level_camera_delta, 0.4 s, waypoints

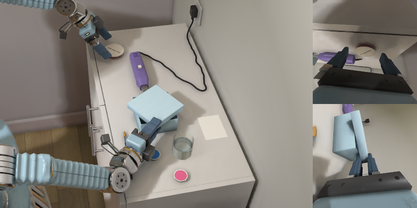R 44 1039 889, 51 0 86, 0 -100 0, 20. L -127 1067 1277, 56 83 4, -6 -1 100, 94. Camera 1107, 3 73 68, 100 -5 0

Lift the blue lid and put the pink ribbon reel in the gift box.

R500500500500500500498 L522517503499500500500
